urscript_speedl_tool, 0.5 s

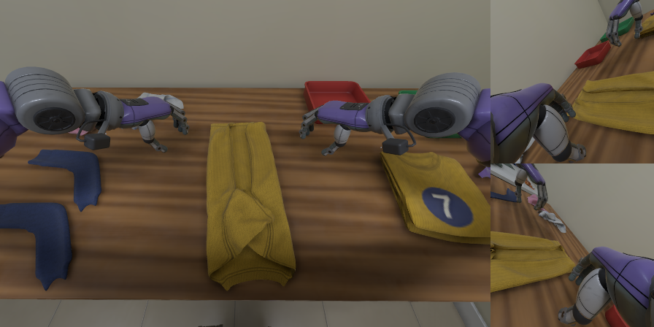R 171 331 328, -14 98 15, -66 -21 72, 49, tips 15 15 124, 21 79 126, 4 79 125, -12 80 122. L -175 324 334, 13 98 16, -61 21 -76, 49, tips 15 -15 124, 21 -79 125, 4 -79 125, -13 -80 121. Base. Head 0 52. Camera 437, 0 78 62, 100 0 0

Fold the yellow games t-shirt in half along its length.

speedl(in_tool([-0.002, 0.019, 0.006, 0.01, -0.02, 0.03]), a=5) # right
rq_move(123) # right
set_thumb([0.000, 0.000, 0.000]) # right
set_index([0.000, 0.000, 0.000]) # right
set_middle([0.000, 0.000, 0.000]) # right
set_ring([0.000, 0.000, 0.000]) # right
speedl(in_tool([-0.006, -0.016, 0.005, -0.01, -0.01, -0.04]), a=5) # left
rq_move(123) # left
set_thumb([0.000, 0.000, 0.000]) # left
set_index([0.000, 0.000, 0.000]) # left
set_middle([0.000, 0.000, 0.000]) # left
set_ring([0.000, 0.000, 0.000]) # left
set_base([0.000, 0.000, 0.000])
set_head([0.00, 0.00])
